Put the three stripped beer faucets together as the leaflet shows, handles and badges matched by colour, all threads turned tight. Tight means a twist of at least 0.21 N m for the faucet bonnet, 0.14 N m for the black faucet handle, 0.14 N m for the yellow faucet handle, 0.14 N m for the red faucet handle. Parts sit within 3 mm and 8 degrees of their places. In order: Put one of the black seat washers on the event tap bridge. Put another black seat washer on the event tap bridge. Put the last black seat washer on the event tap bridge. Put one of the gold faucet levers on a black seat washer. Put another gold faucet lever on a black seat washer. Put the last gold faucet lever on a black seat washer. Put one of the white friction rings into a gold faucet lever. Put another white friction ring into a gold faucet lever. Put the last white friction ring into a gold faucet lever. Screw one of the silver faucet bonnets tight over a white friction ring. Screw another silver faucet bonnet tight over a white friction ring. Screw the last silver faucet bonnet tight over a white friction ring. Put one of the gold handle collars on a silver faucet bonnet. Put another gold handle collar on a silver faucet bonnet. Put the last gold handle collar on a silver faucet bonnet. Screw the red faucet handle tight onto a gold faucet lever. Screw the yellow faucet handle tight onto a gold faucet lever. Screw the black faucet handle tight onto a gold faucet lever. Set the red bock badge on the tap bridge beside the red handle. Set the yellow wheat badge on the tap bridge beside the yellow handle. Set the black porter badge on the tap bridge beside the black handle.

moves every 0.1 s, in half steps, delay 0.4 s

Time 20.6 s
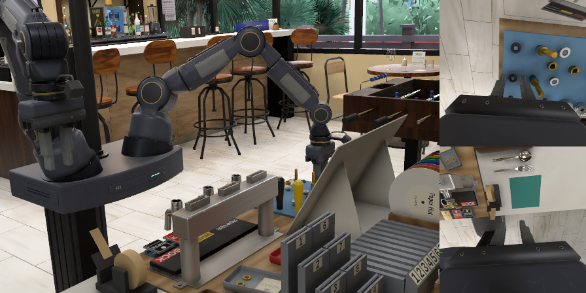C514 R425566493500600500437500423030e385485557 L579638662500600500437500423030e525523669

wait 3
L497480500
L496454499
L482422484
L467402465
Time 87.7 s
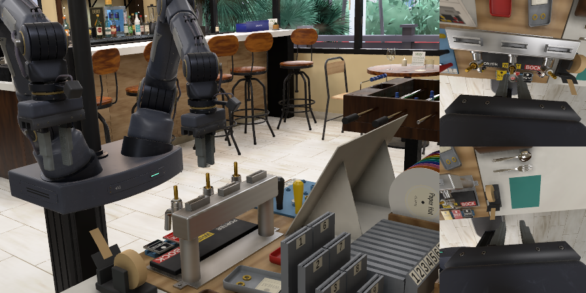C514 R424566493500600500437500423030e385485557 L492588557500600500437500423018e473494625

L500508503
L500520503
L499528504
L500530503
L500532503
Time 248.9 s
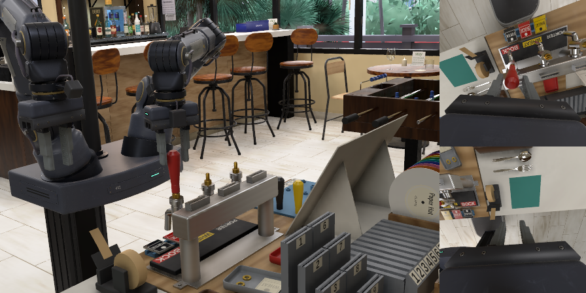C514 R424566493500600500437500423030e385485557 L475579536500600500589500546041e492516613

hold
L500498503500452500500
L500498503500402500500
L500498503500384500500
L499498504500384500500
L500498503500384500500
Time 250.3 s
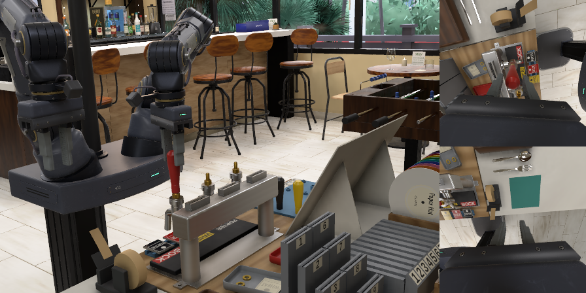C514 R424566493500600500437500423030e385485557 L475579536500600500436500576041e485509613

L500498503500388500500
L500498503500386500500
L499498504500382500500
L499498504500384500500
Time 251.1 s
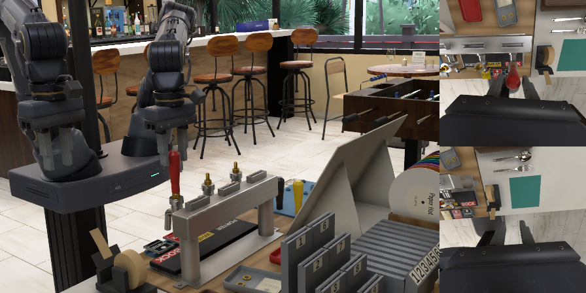C514 R424566493500600500437500423030e385485557 L475579536500600500436500423041e474504613

L499498504499386499500
L499498504499386499500
L499498501500386500500
L500498503500384500500
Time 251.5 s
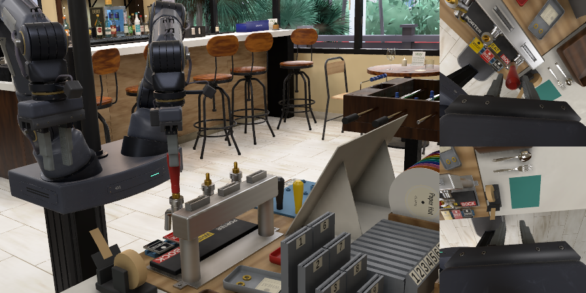C514 R424566493500600500437500423030e385485557 L475579536500600501518501402041e468503612

L500498503500392500460
L499498504500432500500
L500498503499476499500
hold
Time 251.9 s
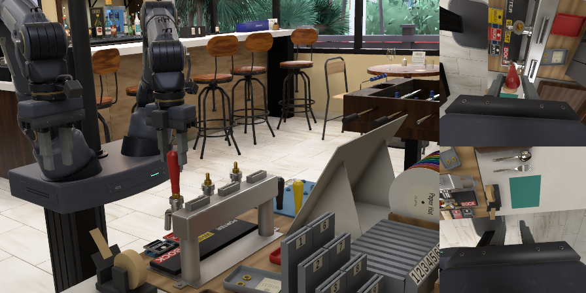C514 R424566493500600500437500423030e385485557 L475579536500600501587500450041e463502611

L500498503500500500500
hold
hold
hold
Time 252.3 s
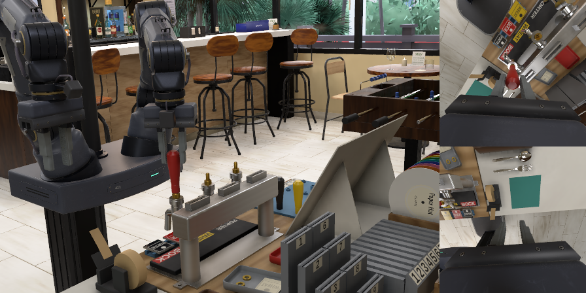C514 R424566493500600500437500423030e385485557 L475579536500600500599500489029e459502611

L500500503500548500500
L500500503500598500500
L500500503499616501500
L500500503499616501500
L500500503500616500500
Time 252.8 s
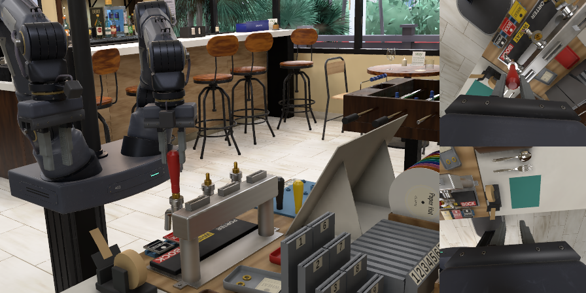C514 R424566493500600500437500423030e385485557 L475579536500600500599500485028e459502611

L500500503500614500500
L500500503500614500500
L500500503500616500500
L500500503500616500500
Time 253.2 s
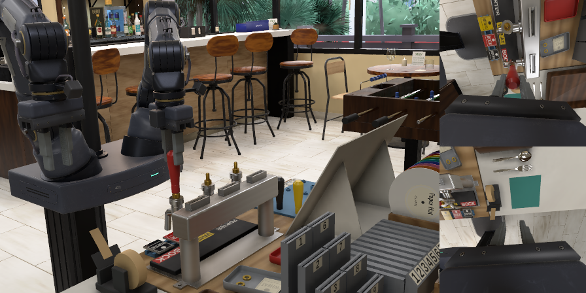C514 R424566493500600500437500423030e385485557 L475579536500600500543500410028e466502612

L499500504500616500500e534512501
L500500506500616500500
L500500506500618500500
L500500506501616499500
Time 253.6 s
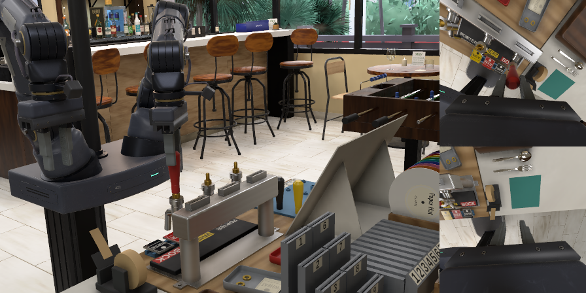C514 R424566493500600500437500423030e385485557 L475579536500600500469500405028e470503613

L502500504501616499500
L502500504501616499500
L502500504500614500500
L502500504500616500500
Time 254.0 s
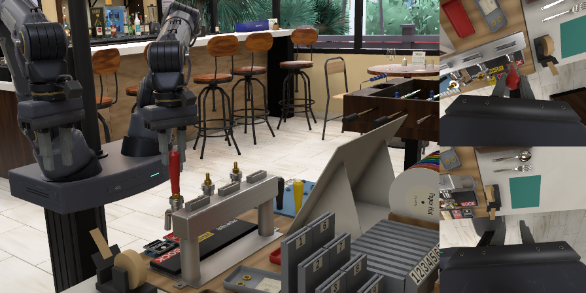C514 R424566492500600500437500423030e385485557 L475579536500600499407500463028e477505613

L502500504501618499500
L502500504499614499500
L502500504499614499500
L502500504500616500500
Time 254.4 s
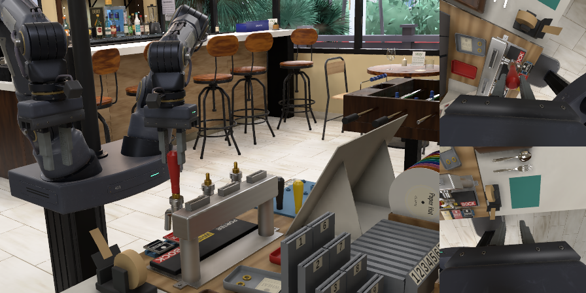C514 R424566493500600500437500423030e385485557 L474579536499600500412500548028e482507613

L502500504500616500500
L502500504499614499500e521520497
L502500504499616499500
L502500504500614500500
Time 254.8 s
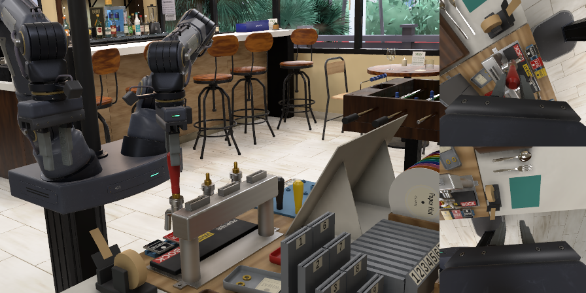C514 R424566493500600500437500423030e385485557 L474579536500600500481500598028e486510613

L502500504500606500513
L502498504500564500500
L502498504500522500500
hold
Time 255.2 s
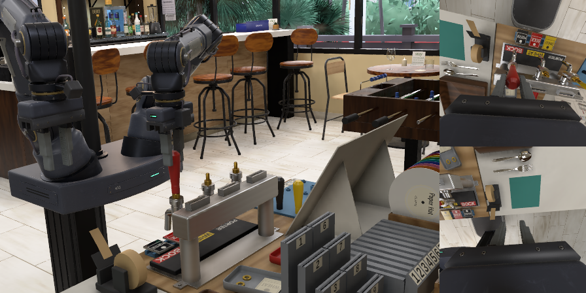C514 R424566493500600500437500423030e385485557 L474579536500600500564500577028e490514613

hold
hold
hold
L499500501
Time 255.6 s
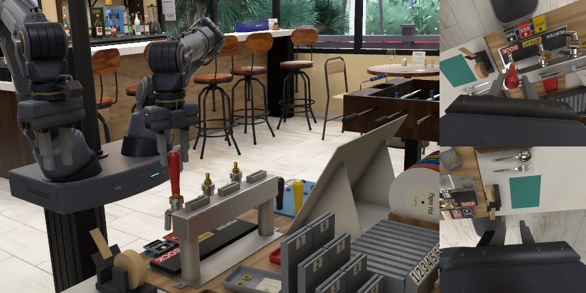C514 R424566493500600500437500423030e385485557 L475579536500600500589500546041e492516613

hold
hold
hold
L499498504500452500500
L499498504500404500500
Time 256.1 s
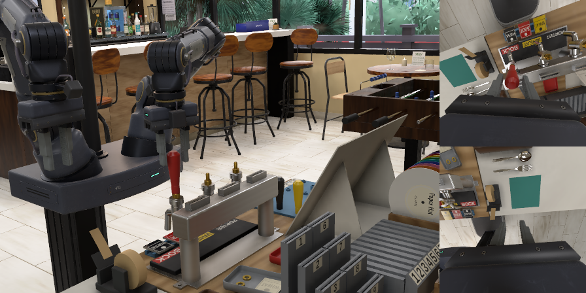C514 R424566493500600500437500423030e385485557 L475579536500600500588500547041e492516612

L500498503500388500500
L500498503500386500500e489490501
L500498503499384499500
L500498503500384500500
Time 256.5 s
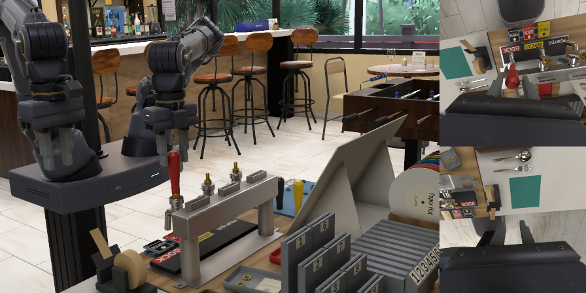C514 R424566493500600500437500423030e385485557 L475580536500600500574500567041e491515613

L500498503500386500500
L500498503500388500500
L499498504500386500500
L499498504500386500500
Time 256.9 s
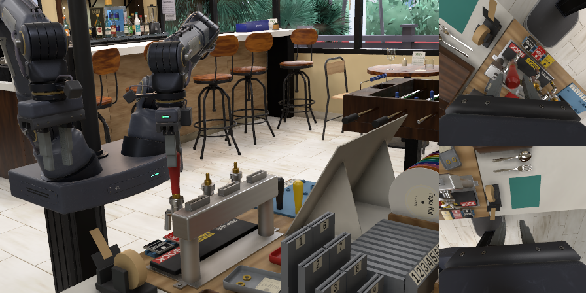C514 R424566493500600500437500423030e385485557 L475580536500600500496500600041e488512613

L500498503500386500500
L500498503500384500500
L500498503500386500500e483492498
L500498503500384500500
